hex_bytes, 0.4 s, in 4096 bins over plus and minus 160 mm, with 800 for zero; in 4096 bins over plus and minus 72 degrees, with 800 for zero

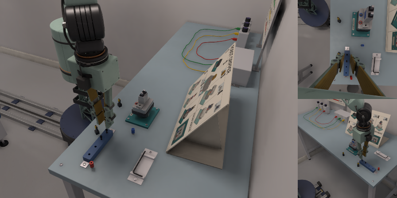R -141 535 572, 4 100 4, 87 -1 -49, 26. Camera 629, 1 61 79, 100 -2 0

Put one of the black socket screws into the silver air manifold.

7BC80284680F7D37BAD99
